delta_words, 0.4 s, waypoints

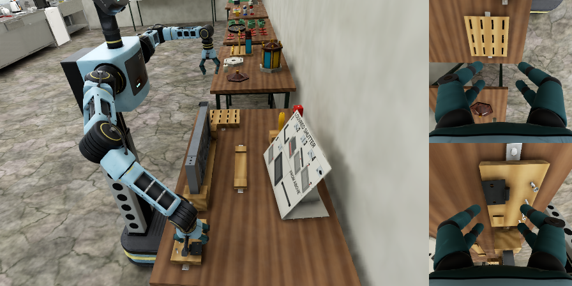R -138 811 558, 0 94 34, -99 -4 9, 63, tips 19 -40 131, 19 40 131, -19 39 131, -19 -39 131. L -66 563 1501, 1 100 1, -100 1 8, 57, tips 18 36 131, 19 -37 131, -19 -36 131, -19 36 131. Base. Camera 892, -4 59 81, 100 8 0

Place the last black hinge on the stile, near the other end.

R right 4 down 19 near 3 ccw 3 close 7t500504500i500494500m500494500r500506500 L right 0 tipaway 0 open 1t500501500i500500500m500499500r500500500 B500500500
